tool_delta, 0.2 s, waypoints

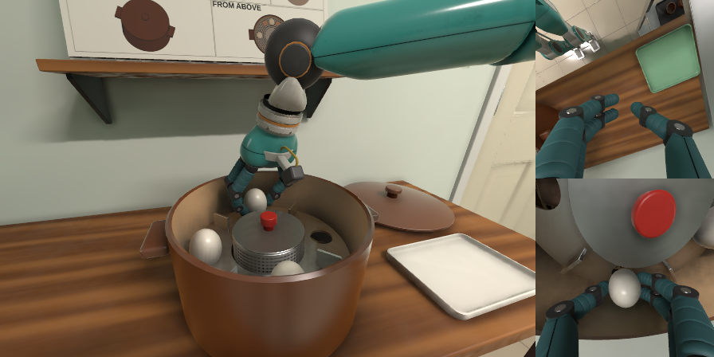R -22 181 340, -23 94 26, -87 -9 -48, 35, tips 0 -28 145, 12 25 147, -12 24 147. L -381 67 101, 1 100 0, -97 1 24, 16, tips 0 17 146, 12 -16 147, -12 -16 146. Base. Head -14 22. Camera 275, 0 37 93, 100 0 0

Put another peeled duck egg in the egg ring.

R504499510500500500485t500507498i500496499m500495499 L500500500t500500500i500500500m500500500 B500500500 E501500
